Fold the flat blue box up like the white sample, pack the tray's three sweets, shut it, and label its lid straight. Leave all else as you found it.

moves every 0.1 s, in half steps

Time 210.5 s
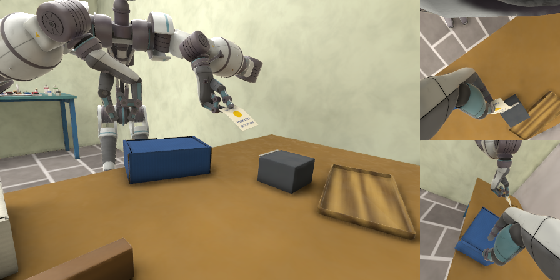C514 R441523414501600500591499541012t521536653i523581655m509554593e323503443 L517518447563541434528409470000t522450653i525434654m509444578e550481562

R503500501 L450502498500510500500t503490496i501506498
R504502500 L425504497500516500500
R505500497 L412504495500518500500
R503500498 L404504496501518502500
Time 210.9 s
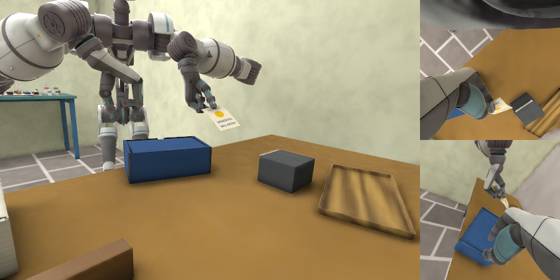C514 R442523413501600500591499541012t521536653i523581655m509554593e324503443 L501519447555541427525409467000t522450652i525434654m509444578e548484556

R504500500 L402502497501518502500
R504502500 L404502496500520500500
R506500499 L403504494500520500500
R506500499 L407506494500518500500
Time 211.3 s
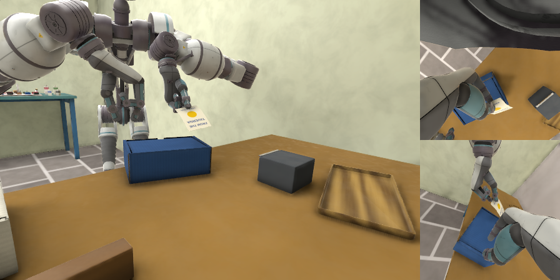C514 R443523413500600500591499541012t521536653i523581655m509554593e325503442 L480520446544542421520409464000t522450652i525434654m509444578e542489547

R504500500 L413508488501518502500
R504500500498498501500 L430516478501514502500
R504500500 L447524467500508500500
R504500500 L468528463500504500500
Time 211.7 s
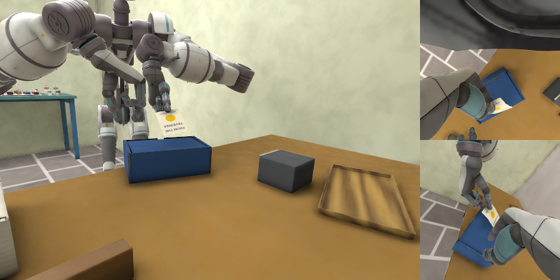C514 R444523413500600500591500542012t521536653i523581655m509554593e326503442 L466523441538542417517409462000t522450652i525434654m509444578e536493536

R504500500 L482526467
L492516479
hold
hold
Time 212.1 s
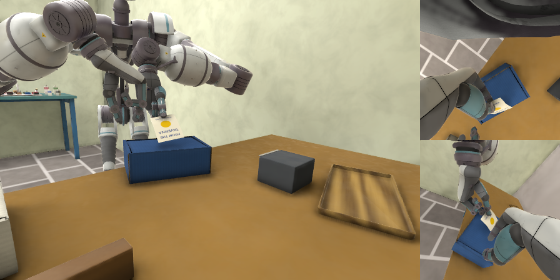C514 R444523413500600500591500542012t521536653i523581655m509554593e326503442 L465526437537542417517409462000t522450652i525434654m509444578e533495533

hold
R514504503 L501504502499500506500
R531508504 L501510502497498511500
R547514508 L502518503497498518500
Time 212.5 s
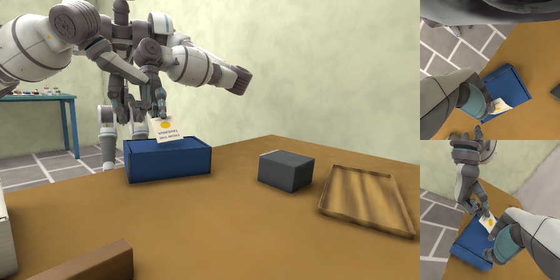C514 R448524414500600500591500542012t521536653i523581655m509554593e329503442 L465528437536543417522410463000t522450652i525434654m509444578e534495535

R556514510500502500500 L502522503496498521500
R561516512 L502524503499498522500
R560516510 L500524504505500520500
R558518511 L499524503514500515500
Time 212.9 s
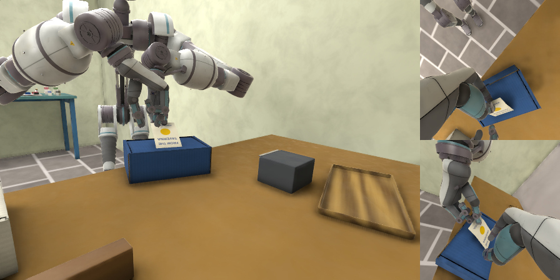C514 R460528416500600500591500541012t521536653i523581655m509554593e339504442 L465533438530549418535415461000t522450652i525434654m509444578e535498541

R557518512 L498524501519500512500
R549522514 L499522498521500511500
R539528518 L501518497522500510500
R524534523 L502512496522500510500
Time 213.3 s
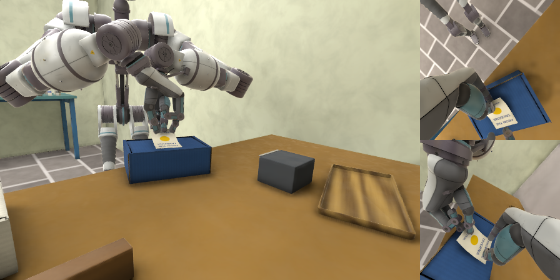C514 R470533419500600500591500541012t521536653i523581655m509554593e347506443 L464538438526563427541424449000t522450652i525434654m509444578e534498539

R510536527 L502508496522500510500
R496534528 L501506494522500510500
R492528526 L500504493520500509500
R492526517
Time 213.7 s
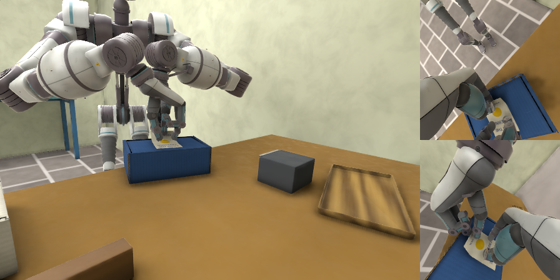C514 R470539425500600500591500541012t521536653i523581655m509554593e346510446 L465539438522575437546435439000t522450652i525434654m509444578e533498535

R495526510 L502502499504500502500
R497522507 L500500500
R499520506
R498520504
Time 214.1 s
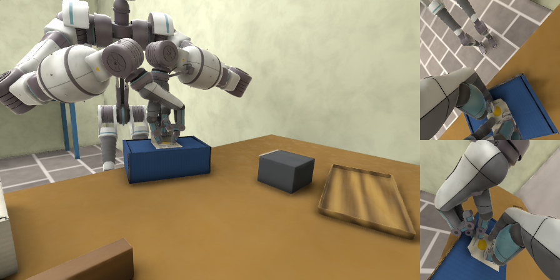C514 R469541426501600500591499541011t521536653i523579655m509554593e345512447 L465540438521575438546436439000t522449652i525433654m509444578e532498535

Ri500501500
hold
hold
Ri500501500
hold
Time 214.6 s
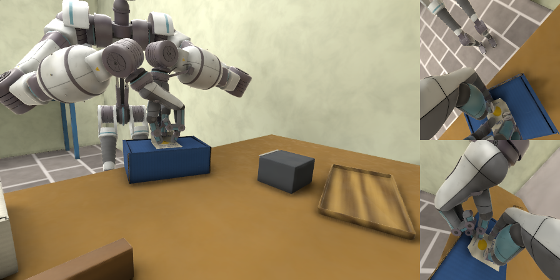C514 R469541426501600500591499541011t521536653i523580654m509554593e345512447 L465540438521575438546436439000t522449652i525433654m509444578e532498535

Ri500502500 Lt503493498i501506498
L500496500t501498499i500502499
L502494499t500501500i500499500
Ri500501501 L502492499
Rt501501500i500502501 L500490500t500501500
